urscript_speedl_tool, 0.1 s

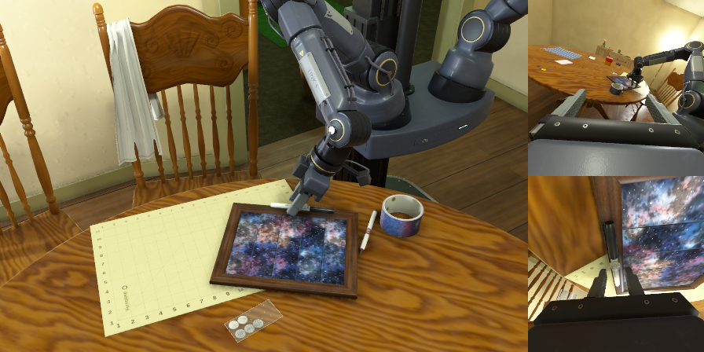R 48 746 873, -45 89 7, -15 0 -99, 33. L 646 569 1033, -81 7 -58, -58 -26 77, 110. Camera 779, -1 61 79, 100 2 0

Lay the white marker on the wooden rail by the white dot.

speedl(in_tool([0.001, 0.001, -0.068, 0.02, 0.00, -0.01]), a=5) # right
rq_move(85) # right
speedl(in_tool([0.000, 0.000, 0.000, 0.00, 0.00, 0.00]), a=5) # left
rq_move(0) # left
